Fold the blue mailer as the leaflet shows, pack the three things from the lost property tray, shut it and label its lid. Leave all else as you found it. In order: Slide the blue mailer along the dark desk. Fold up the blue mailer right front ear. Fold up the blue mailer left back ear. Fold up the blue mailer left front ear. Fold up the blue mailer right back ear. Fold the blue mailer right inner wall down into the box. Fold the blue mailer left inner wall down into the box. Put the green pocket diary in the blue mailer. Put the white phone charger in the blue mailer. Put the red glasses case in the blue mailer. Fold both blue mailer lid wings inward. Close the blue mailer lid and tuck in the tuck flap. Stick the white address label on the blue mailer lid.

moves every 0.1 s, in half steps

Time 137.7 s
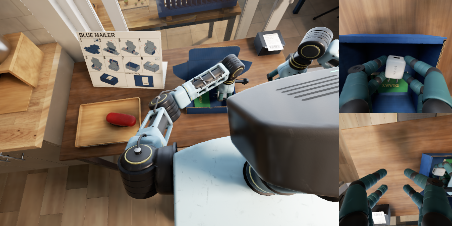C566 R591658342500600500400500501032t519476631i519524631m481524631r481475631e646617291 L543695353500600500499500400029t519523631i519478631m481475631r481520631e478640311

L499570496
L499552498
L499536498
L499520498
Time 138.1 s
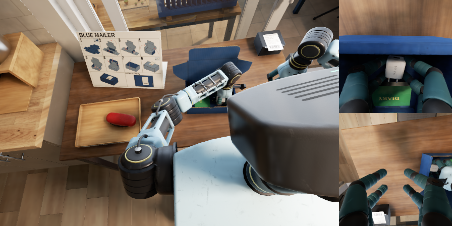C566 R591658342500600500400500501032t519476631i519524631m481524631r481475631e646617291 L543705353500600500499500400029t519523631i519478631m481475631r481520631e480642309

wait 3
Lt500492498i500513496m500513497r500489497
Lt500497499i500504499m500504499r500496499
Lt500501500i500499500m500499500r500501500
Lt500503500i500497500m500497500r500503500
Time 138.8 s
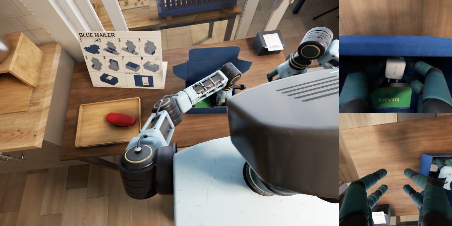C566 R591658342500600500400500501032t519476631i519524631m481524631r481475631e646617291 L543705353500600500499500400032t519525631i519477631m481474631r481522631e480643309

Lt500505500i500495500m500495500r500505500
Lt500509500i500490500m500491500r500512500
Lt500507500m500494500r500510500
Lt500504500i500494500m500497500r500507500
